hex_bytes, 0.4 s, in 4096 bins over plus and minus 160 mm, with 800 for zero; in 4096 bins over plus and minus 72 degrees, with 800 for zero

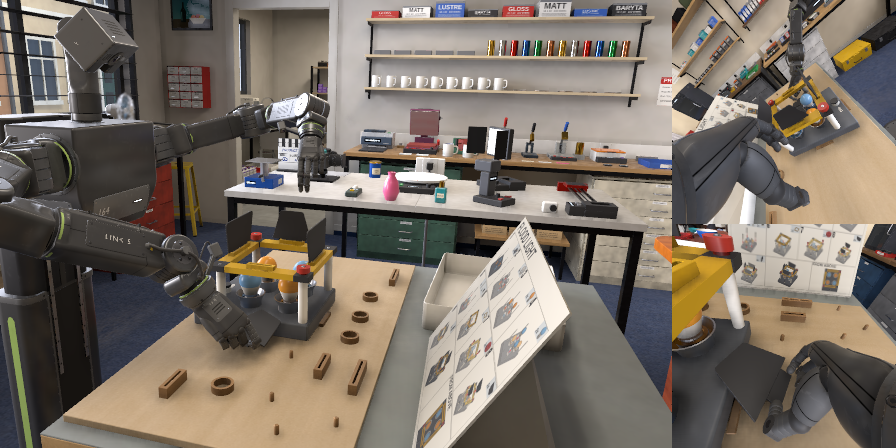R -159 446 839, 14 86 50, 79 21 -58, 25, tips 14 14 90, 13 66 91, 5 37 54, -9 35 48, -18 34 44. L -70 227 1215, 0 100 0, -1 0 100, 60, tips 13 -3 105, 20 -76 106, 5 -75 105, -9 -34 55, -18 -33 49. Base. Camera 476, 1 26 97, 100 -3 0

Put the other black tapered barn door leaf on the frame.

77583B6A0800800800DF6800800800800800800800800800800800800800800800800800800800800800405800800800800800800800800800800800800800800800800800800
